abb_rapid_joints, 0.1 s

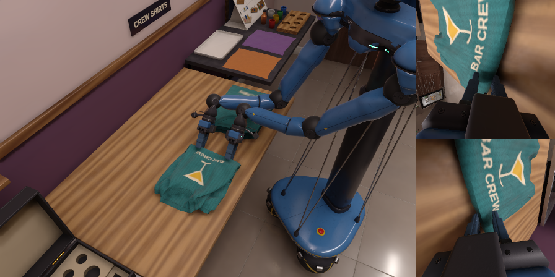R joints 14 19 82 35 -76 -147, 649 -235 39, 51 44 -74, 56 49 67, 30. L joints -50 35 56 -42 -92 0, 547 -116 37, 50 44 -74, -56 -49 -67, 30. Torso joints 648. Base. Camera 953 796 1144, -23 -67 -70, -94 35 -3
T_ROB_R: MoveAbsJ [14.5,18.8,82.1,34.8,-76.3,-146.5], vmax, fine, tool0;
T_ROB_R: g_MoveTo 29.5;
T_ROB_L: MoveAbsJ [-50.5,35.1,55.5,-41.9,-91.5,0.4], vmax, fine, tool0;
T_ROB_L: g_MoveTo 30.1;
Set_torso [648.4];
Set_base [0.0,0.0,0.0];

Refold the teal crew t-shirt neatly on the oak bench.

T_ROB_R: MoveAbsJ [14.3,18.9,81.6,34.8,-76.0,-146.6], vmax, fine, tool0;
T_ROB_L: MoveAbsJ [-50.3,35.2,55.2,-41.9,-91.3,0.5], vmax, fine, tool0;
